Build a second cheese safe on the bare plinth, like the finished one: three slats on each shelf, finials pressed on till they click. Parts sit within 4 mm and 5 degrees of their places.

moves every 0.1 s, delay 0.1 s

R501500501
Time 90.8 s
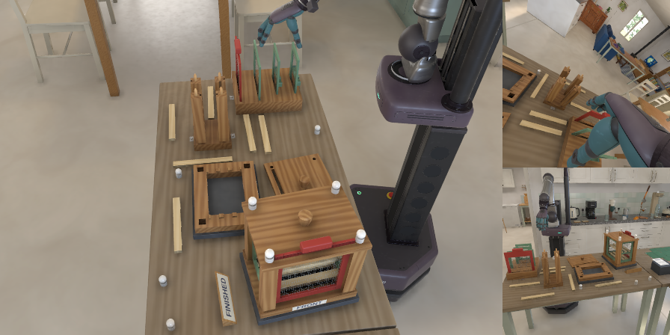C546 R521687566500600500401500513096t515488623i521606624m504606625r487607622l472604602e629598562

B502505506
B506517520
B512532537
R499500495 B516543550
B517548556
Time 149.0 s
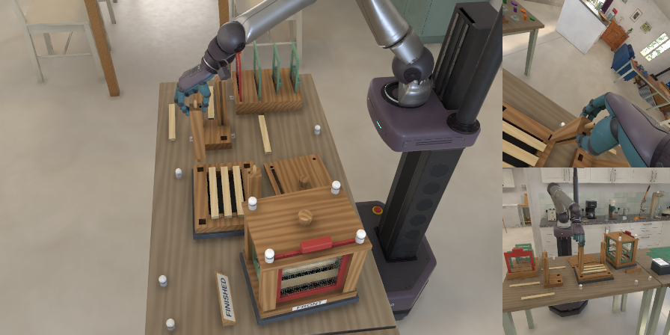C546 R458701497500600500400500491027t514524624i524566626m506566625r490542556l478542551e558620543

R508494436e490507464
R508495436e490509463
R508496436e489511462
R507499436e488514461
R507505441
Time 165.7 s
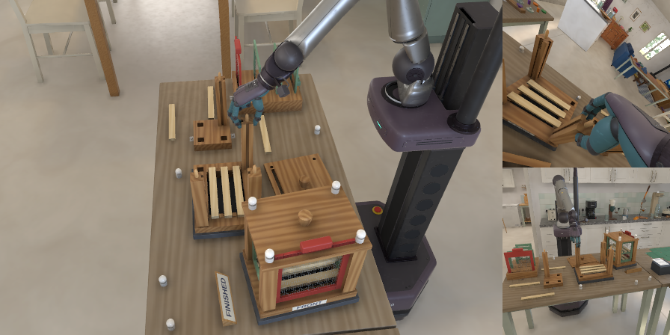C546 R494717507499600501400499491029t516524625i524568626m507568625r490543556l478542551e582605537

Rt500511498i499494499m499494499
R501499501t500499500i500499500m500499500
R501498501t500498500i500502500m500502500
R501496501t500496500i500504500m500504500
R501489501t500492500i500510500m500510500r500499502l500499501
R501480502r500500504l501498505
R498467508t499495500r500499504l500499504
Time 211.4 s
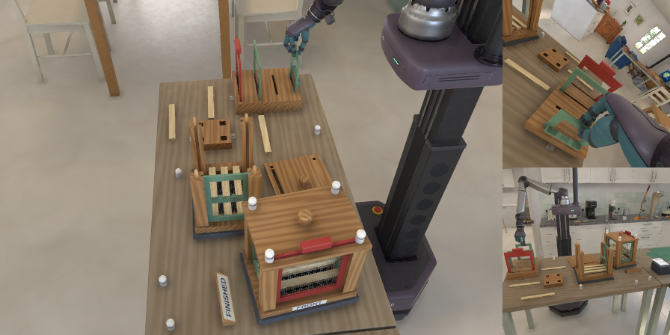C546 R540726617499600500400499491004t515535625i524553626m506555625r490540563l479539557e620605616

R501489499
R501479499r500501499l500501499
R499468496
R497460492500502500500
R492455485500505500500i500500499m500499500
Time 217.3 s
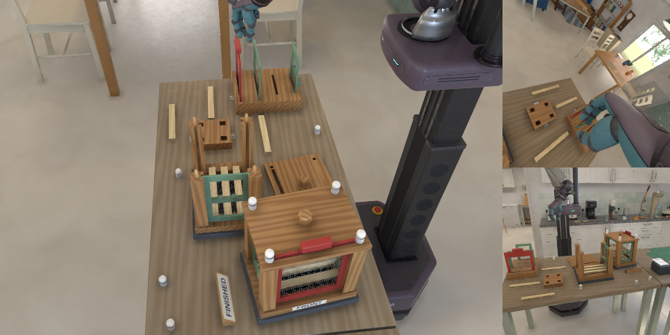C546 R497669547504600500438502579017t515531624i524563625m506563625r490540566l479539560e575560563

R533526554499478501500e534495525
R533526554499478501500e532498527
R534526554499478501500e530503530
R534526554499478501500e530508535
R534527554499478501500
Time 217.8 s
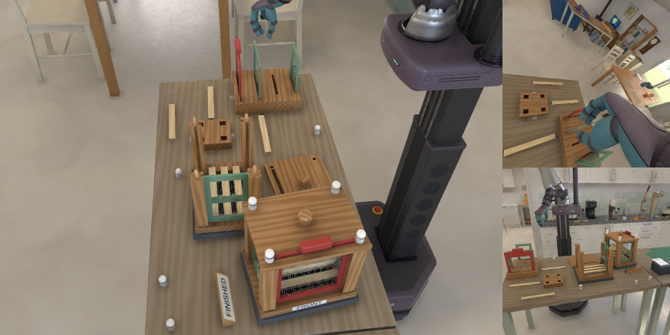C546 R511680571503600501416502554017t515531624i524563625m506563625r490540566l479539560e589559575

R534527554499478502500
R534527554499478502500
R534526554500478502500
R533526555500478502500
R533528554500479502500
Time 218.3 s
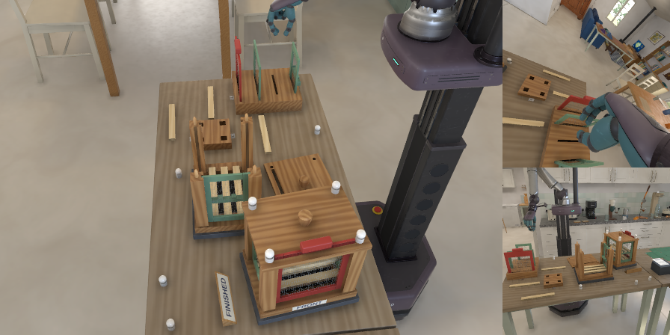C546 R526692595501600500403501523017t515531624i524563625m506563625r490540566l479539560e607571596

R532530553500479501500
R529534547500481501500
R524537540500484501500
R517536526500489501500
R510531514e506530516
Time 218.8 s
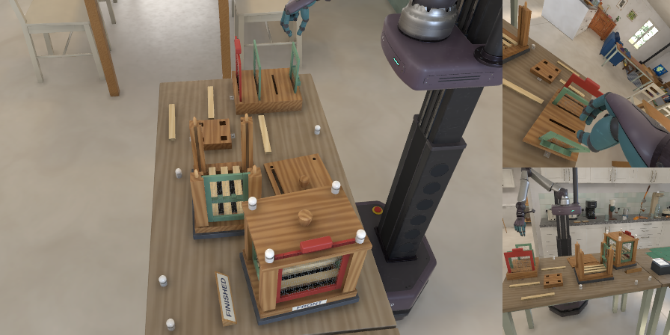C546 R538707616499600499400499495017t515531624i524563625m506563625r490540566l479539560e620589609

R504521505
R501513501501499500500
R500507499
hold
R500501499
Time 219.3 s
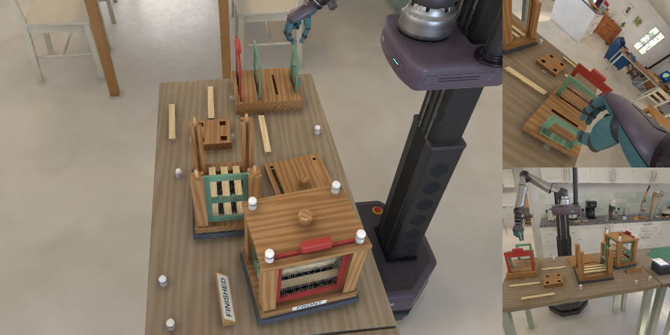C546 R540715618499600499400498491017t515531624i524563625m506563625r490540566l479539560e621594612

hold
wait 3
R500499497
R499499496
hold
hold
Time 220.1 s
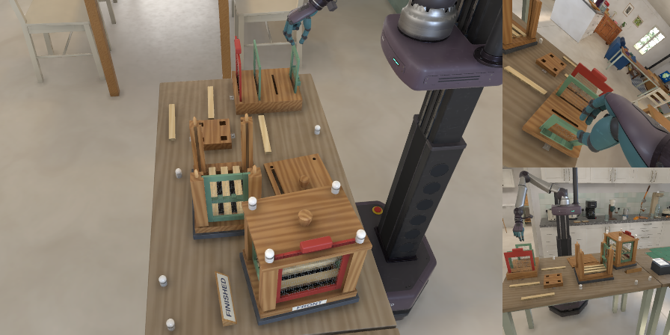C546 R540715618499600500400498491017t515531624i524563625m506563625r490540566l479539560e620594612

hold
R501509499
R501519498
R501526498
R501525499500500501500
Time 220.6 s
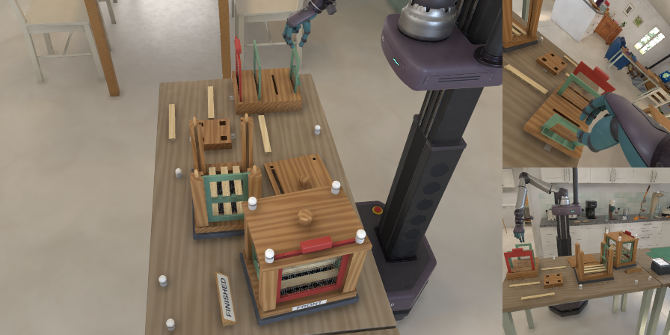C546 R540720617499600500400498491017t515531624i524563625m506563625r490540566l479539560e620599614

R501519499
R501512499
R500507499
hold
R500502499
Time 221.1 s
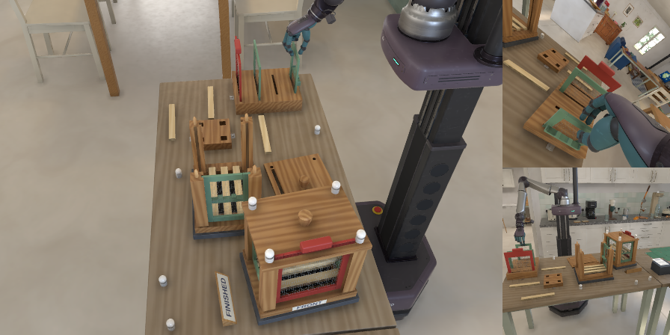C546 R540726618498600500400498491017t515531624i524563625m506563625r490540566l479539560e622606616

hold
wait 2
Rt500505500i500497501m500495500
hold
Rt500505500i500495500m500495500
Rt500505500i500493500m500494500
